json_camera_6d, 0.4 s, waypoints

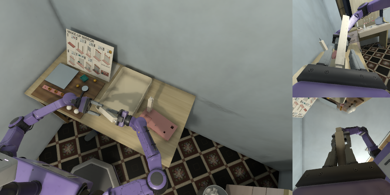R -239 95 990, -94 -32 12, -31 95 8, 27. L -290 77 993, 94 32 -11, -31 95 7, 52. Base. Camera 1935, 4 -44 -89
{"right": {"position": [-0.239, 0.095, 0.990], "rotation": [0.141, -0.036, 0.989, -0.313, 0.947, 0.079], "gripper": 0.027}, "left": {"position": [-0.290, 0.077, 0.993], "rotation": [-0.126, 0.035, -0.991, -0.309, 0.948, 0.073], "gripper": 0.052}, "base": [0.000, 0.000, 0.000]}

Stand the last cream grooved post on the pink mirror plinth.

{"right": {"position": [-0.211, 0.126, 0.978], "rotation": [0.257, 0.201, 0.945, -0.414, 0.907, -0.080], "gripper": 0.000}, "left": {"position": [-0.343, 0.058, 1.014], "rotation": [0.083, -0.051, -0.995, -0.284, 0.956, -0.073], "gripper": 0.052}, "base": [0.000, 0.000, 0.000]}
